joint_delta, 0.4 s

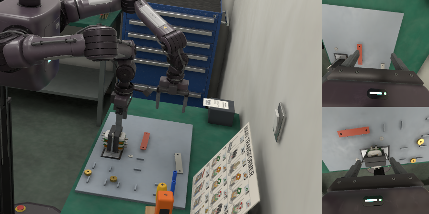R joints 109 11 -114 106 -66 12 6, 401 3 134, 0 0 -100, -3 -100 0, 87. L joints 107 23 -121 77 -69 21 55, 571 157 147, 0 0 -100, 100 1 0, 95. Torso joints 739. Base. Camera 618 -1462 975, -5 89 -46, 99 11 12

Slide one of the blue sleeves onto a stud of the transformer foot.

R496565495441471518615500 L499499500499500500500500 B500500500
